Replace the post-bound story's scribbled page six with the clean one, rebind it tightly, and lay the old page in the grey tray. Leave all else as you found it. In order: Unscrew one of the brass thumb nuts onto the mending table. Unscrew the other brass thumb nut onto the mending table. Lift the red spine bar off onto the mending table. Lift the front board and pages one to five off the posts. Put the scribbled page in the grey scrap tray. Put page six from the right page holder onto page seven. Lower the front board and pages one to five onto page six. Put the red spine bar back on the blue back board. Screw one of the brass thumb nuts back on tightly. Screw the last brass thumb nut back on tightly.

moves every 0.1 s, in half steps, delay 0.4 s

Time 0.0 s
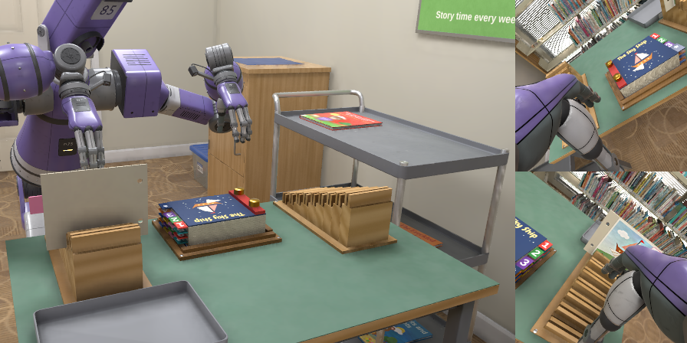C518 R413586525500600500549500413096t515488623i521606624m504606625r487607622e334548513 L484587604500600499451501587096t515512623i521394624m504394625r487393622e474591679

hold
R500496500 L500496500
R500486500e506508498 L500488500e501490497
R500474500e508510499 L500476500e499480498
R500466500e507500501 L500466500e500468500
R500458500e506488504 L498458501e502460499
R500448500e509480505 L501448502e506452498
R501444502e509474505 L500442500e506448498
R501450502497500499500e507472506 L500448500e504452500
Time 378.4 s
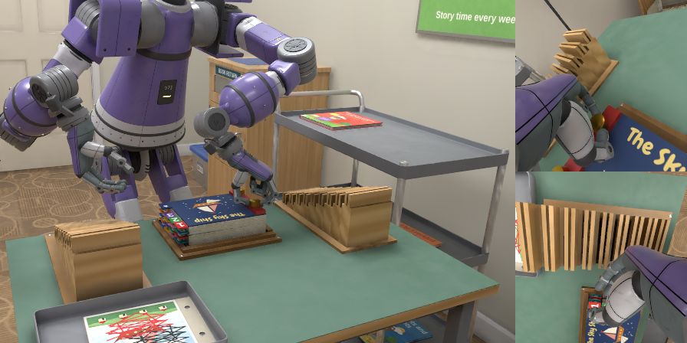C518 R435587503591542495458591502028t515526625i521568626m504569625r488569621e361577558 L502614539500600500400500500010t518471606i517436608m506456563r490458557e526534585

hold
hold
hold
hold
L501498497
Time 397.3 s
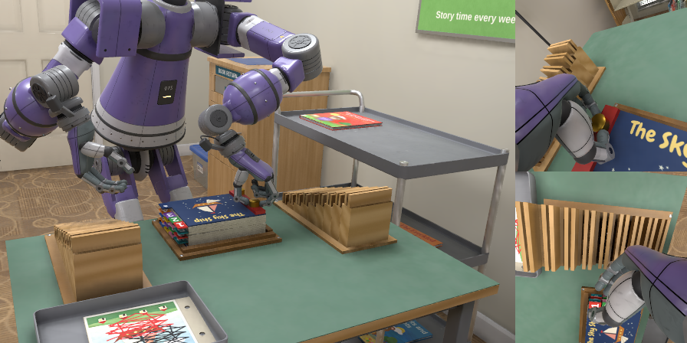C518 R435587503591542495458591502028t515526625i521568626m504569625r488569621e361577557 L502614539500600500402500521012t518472607i518434608m507456574r490460566e529532586

L499500498500512500500m500500497r500500497
L500500500500516500500i505525484m500500497
L499500498500518500500t502475486m500500497r500499497
L499502498500520500500
L499502498500520500500i506525483m500500497r500499497
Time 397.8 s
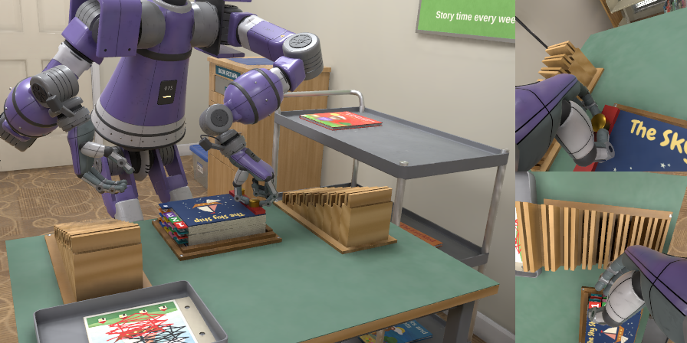C518 R435587503591542495458591502028t515526625i521568626m504569625r488569621e361577557 L502614539500600500403500525010t518471606i518436608m507456570r490460562e530531587

L499502498500520500500
L499502496500520500500m500500497r500499498e512504513
hold
hold
Lt497475485i506525482m500499499r500499499
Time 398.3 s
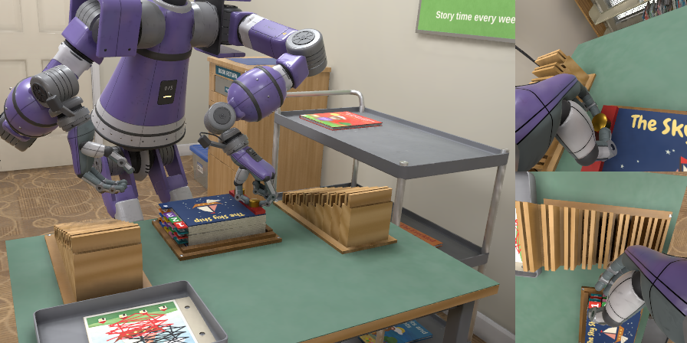C518 R435587503591542495458591502028t515526625i521568626m504569625r488569621e361577557 L502614540500600500408500538010t521471607i517436609m507456566r490458558e532529588

hold
L497502497500504500500
L497502497500508500500
L498502494500512500500
L498502494501514502500t496476486
L498502494501514502500
L497502497500510500500
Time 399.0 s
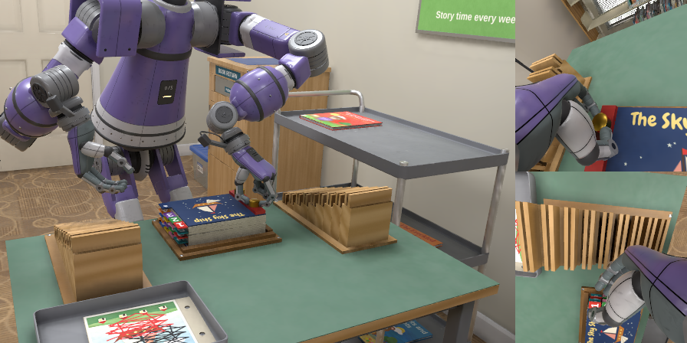C518 R435587503591542495458591502028t515526625i521568626m504569625r488569621e361577557 L502614540500600500411500546010t523471607i517436609m507455563r490457555e533529590

hold
hold
L497502497500512500500t495476485i506526481
L497502497500520500500e512504514
L497502497500524500500e517514521
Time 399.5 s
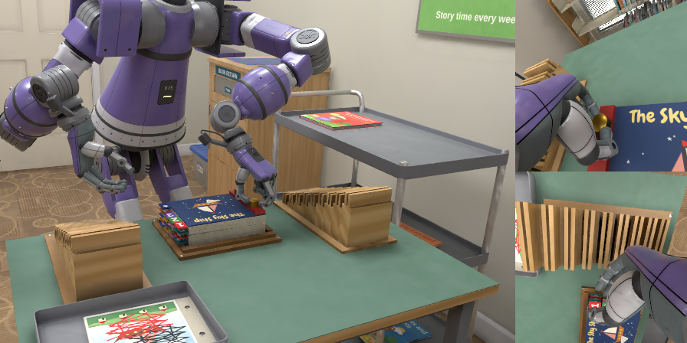C518 R435587503591542495458591502028t515526625i521568626m504569625r488569621e361577557 L502614539500600500415500553010t523471607i517436609m507455563r490457555e535528591

L497502497498522501500
L497502499498514501500
hold
Lt494476486
hold
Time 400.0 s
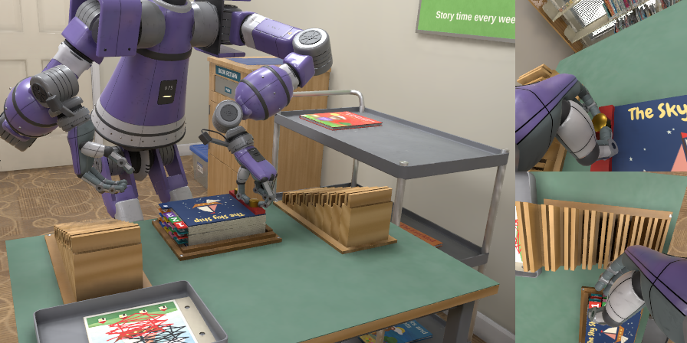C518 R435587503591542495458591502028t515526625i521568626m504569625r488569621e361577557 L502614539500600500421500562010t523471607i517436608m507455563r490457555e537529593

L500500500500500500500
hold
hold
hold
Lt495479488i505523484
Lt496491496i502511495
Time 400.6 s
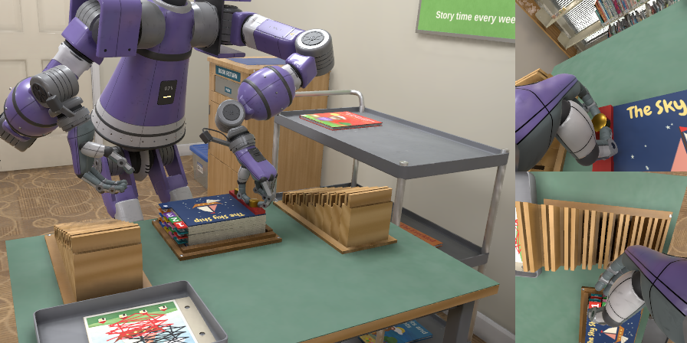C518 R435587503591542495458591502028t515526625i521568626m504569625r488569621e361577557 L502614539500600499424500565010t522470607i517436609m507455563r490457555e538529594

L497500499500504500500t500501500i500500501
Li500499500
Lt500502500i500498500
Lt500503500i500498499
Lt499505500i499496499m500500501r500500501
Lt497509501i499490499m500501505r500502505
Lt496507501i499492499m500502507r500501505
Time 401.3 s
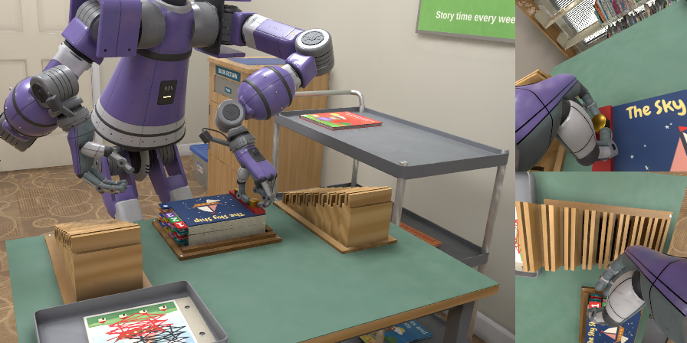C518 R435587503591542495458591502028t515526625i521568626m504569625r488569621e361577557 L502614539500600499425500566012t522472607i517434609m507455563r490457555e538529594

Lt496504499i500496499m500502508r500501505
Lm500500506r500501505
Lt498500499i500501500m500499504r500501505
Lr500501504
L500492500
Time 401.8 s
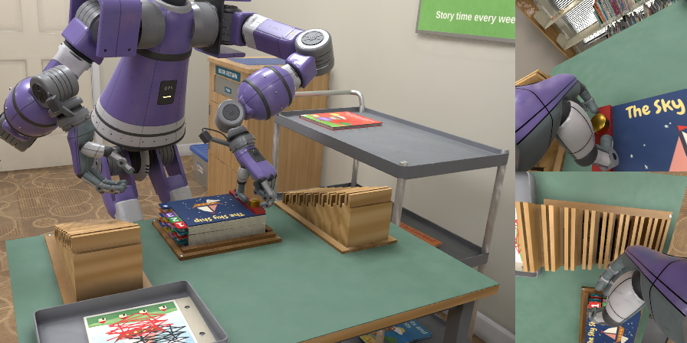C518 R435587503591542495458591502028t515526625i521568626m504569625r488569621e361577557 L502614539500600499425500566025t519481608i516425608m507457568r490458560e538529594

L500480500
L502468499m500500501
L503460501
L515452516502496499500
L531446533503492501500
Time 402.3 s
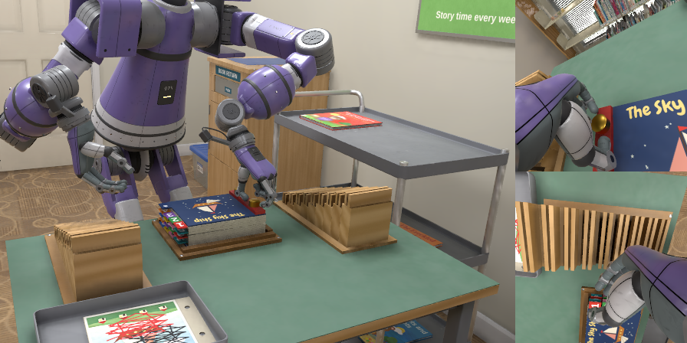C518 R435587503591542495458591502028t515526625i521568626m504569625r488569621e361577557 L502613539500600499425500566025t516481606i516426608m507456573r490459566e538529594

L542444546501488502500
L549444552500486500500
L550448553500486500500
L550448553500488500500
L551446553500488500500
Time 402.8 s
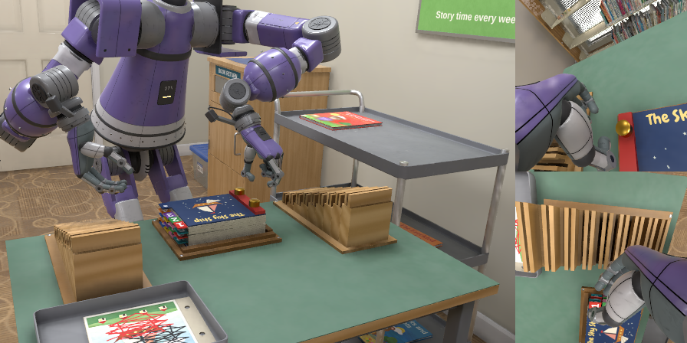C518 R435587503591542495458591502028t515526625i521568626m504569625r488569621e361577557 L507600544499600500423500563025t516481606i516426608m507456574r490459566e542521599

L551446553502486499500
L542454546502488499500
L532464537502490499500
L519478520
L507492508500498500500
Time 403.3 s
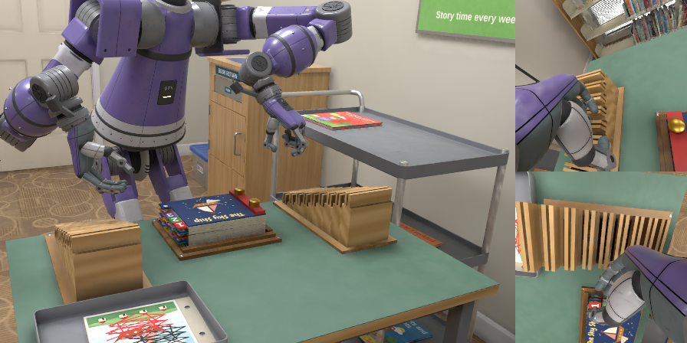C518 R435587503591542495458591502028t515526625i521568626m504569625r488569621e361577557 L520586558500600499416500554025t516481606i516426608m507456574r490459566e551511617

L502500499
Le499492496
hold
hold
hold
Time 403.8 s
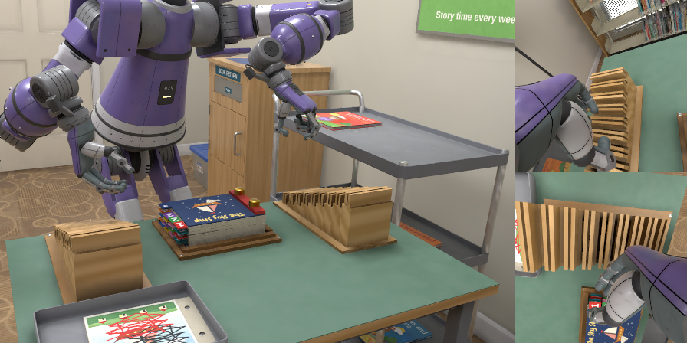C518 R435587503591542495458591502028t515526625i521568626m504569625r488569621e361577557 L526579565500600500412500548025t516481606i516426608m507456574r490459566e554506629

hold
hold
hold
hold
hold
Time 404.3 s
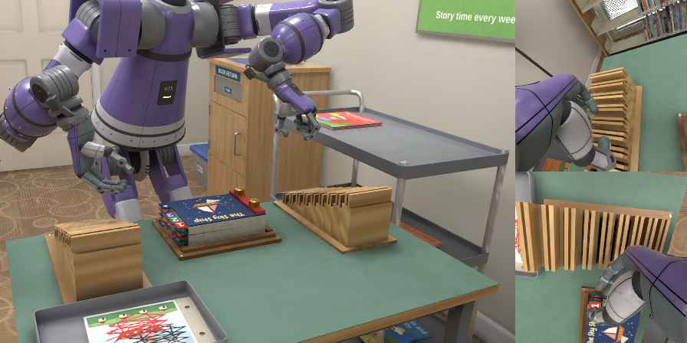C518 R435587503591542495458591502028t515526625i521568626m504569625r488569621e361577557 L526579565500600500412500548025t516481606i516426608m507456574r490459566e554505628

hold
hold
hold
hold
hold
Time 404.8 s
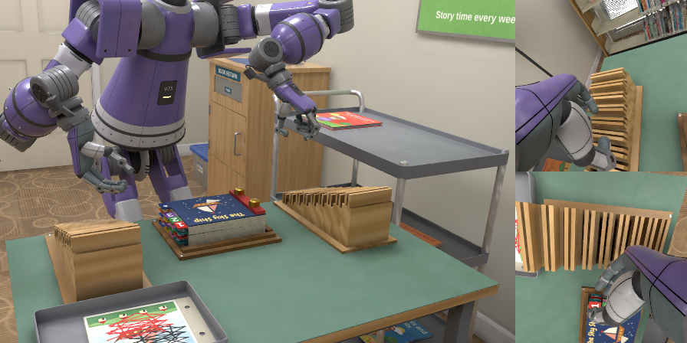C518 R435587503591542495458591502028t515526625i521568626m504569625r488569621e361577557 L526579565500600500412500548025t516481606i516426608m507456574r490459566e554505628

done
